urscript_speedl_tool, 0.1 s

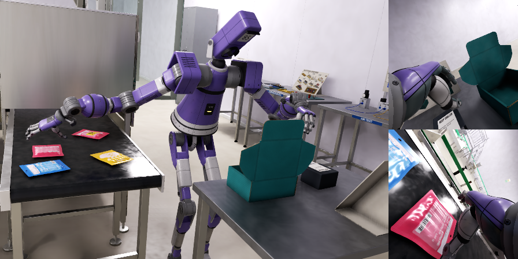R -661 549 1612, -20 91 37, -90 -2 -43, 96, tips 15 -36 106, 21 130 107, 4 131 109, -13 131 104. L 536 378 1548, -13 87 -48, -26 44 86, 39, tips 15 -20 124, 24 -74 125, 6 -74 125, -10 -40 66. Base. Camera 612, 2 26 97, 100 -9 0

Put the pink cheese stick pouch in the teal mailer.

speedl(in_tool([0.050, -0.002, 0.102, 0.02, 0.00, 0.04]), a=5) # right
rq_move(0) # right
set_thumb([0.000, 0.000, 0.000]) # right
set_index([0.000, 0.000, 0.000]) # right
set_middle([0.000, 0.000, 0.000]) # right
set_ring([0.000, 0.000, 0.000]) # right
speedl(in_tool([0.000, 0.000, 0.000, 0.00, 0.00, 0.00]), a=5) # left
rq_move(151) # left
set_thumb([0.000, 0.000, 0.000]) # left
set_index([0.000, 0.000, 0.000]) # left
set_middle([0.000, 0.000, 0.000]) # left
set_ring([0.000, 0.000, 0.000]) # left
set_base([0.000, 0.000, 0.00])
